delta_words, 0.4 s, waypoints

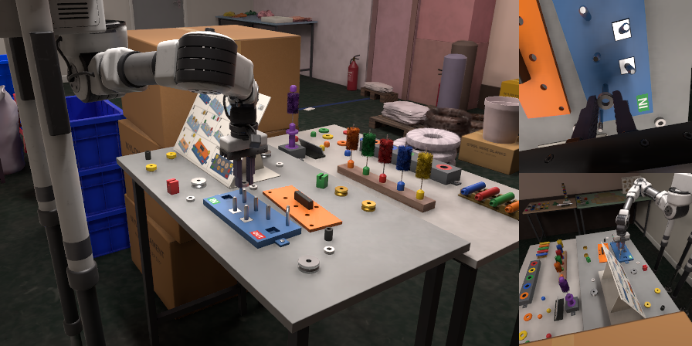R -39 473 1103, 0 100 0, -84 0 -54, 22. Base. Camera 550, 0 38 93, 100 0 0

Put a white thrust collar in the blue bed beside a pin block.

R down 14 close 22
